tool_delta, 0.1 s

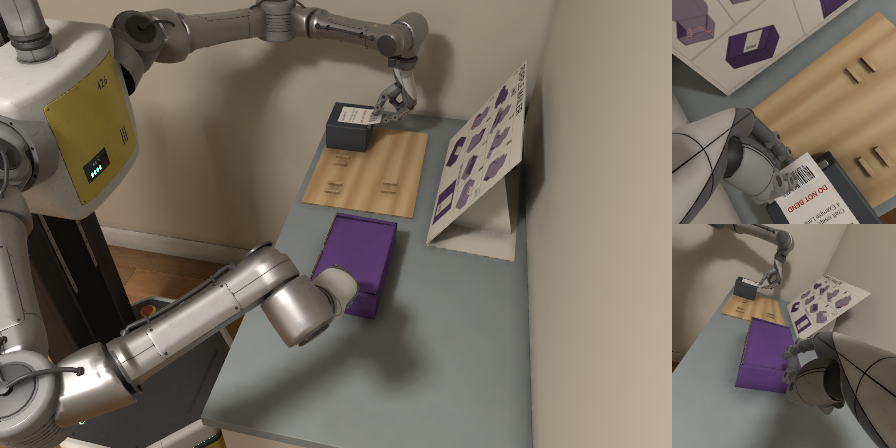R -26 776 625, -11 96 27, 58 -15 80, 0, tips 27 85 102, 31 119 131, 6 44 69, -11 40 64. L 113 796 1290, -65 75 15, -73 -66 17, 2, tips 17 -40 134, 26 -59 136, 7 -57 136, -11 -44 71. Base. Camera 1689, 0 68 74, 100 1 0

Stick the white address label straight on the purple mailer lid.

Rt500500500i500500501m500499500r500500500 L501502499500500500498t499500500i500502500m500501499r500500500 B500500500
